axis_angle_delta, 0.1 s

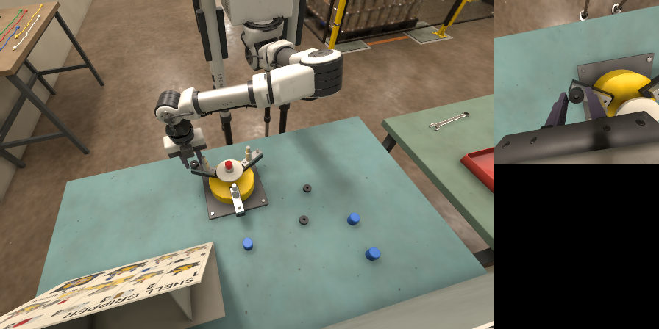R 530 -316 107, 0 1 -100, -7 100 1, 34. Base. Camera 998 -224 679, -58 10 -81, 24 97 -5

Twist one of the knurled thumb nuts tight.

position: 0.0 0.0 0.0; rotation: 0.00 -0.02 1.00 12.4; gripper: 0.0
base: 0.0 0.0 0.0
